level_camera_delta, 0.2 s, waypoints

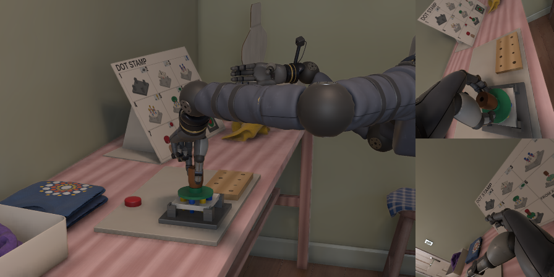R 130 302 1878, -53 -6 -85, -85 3 53, 96, tips 15 -12 123, 21 106 124, 4 106 125, -13 107 122, -28 104 102. L -29 449 1339, 0 100 -1, 20 -1 -98, 39, tips 15 -19 124, 24 -73 125, 6 -74 126, -10 -41 58, -22 -41 52. Base. Camera 562, 0 26 96, 100 0 0

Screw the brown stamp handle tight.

R500500500 L500499501501460500501t500500500i500500500m500501500r500501505l501501503 B500500500
